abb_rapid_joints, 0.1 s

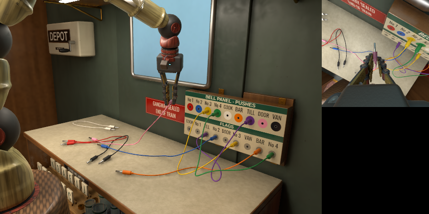R joints -9 4 24 86 10 57 -47, 614 136 268, 13 17 -98, 78 -63 -1, 14. Torso joints 190. Base. Camera 156 -710 486, 43 87 -25, 90 -44 1
MoveAbsJ [-8.9,3.9,23.8,86.3,10.5,57.2,-47.0], vmax, fine, tool0;
g_MoveTo 13.8;
Set_torso [189.8];
Set_base [0.0,0.0,0.0];

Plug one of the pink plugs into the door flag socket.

MoveAbsJ [-3.9,6.9,22.8,83.0,8.6,57.4,-40.2], vmax, fine, tool0;
g_MoveTo 0.3;
Set_base [0.2,0.1,0.0];
